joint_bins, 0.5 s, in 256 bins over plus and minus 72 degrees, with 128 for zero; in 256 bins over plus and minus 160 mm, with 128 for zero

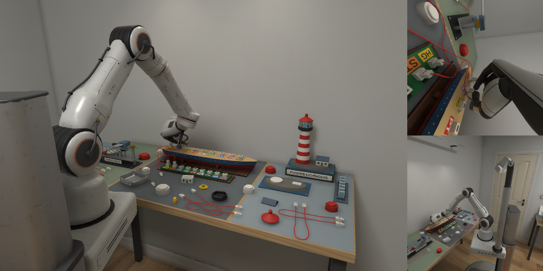R joints 23 38 103 -69 -51 4, 768 -131 86, 70 -19 -69, 34 94 9, 0, tips 21 52 154, 26 80 157, 9 64 89, -14 60 80, -31 59 73. Torso joints 554. Base. Camera -574 -410 534, 95 11 -29, 11 -99 -2

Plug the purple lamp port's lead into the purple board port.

129 115 136 127 127 130 7 130 126 129 127 131 128 128 127 139 128 125 135 128 127 133 128 128 128 128
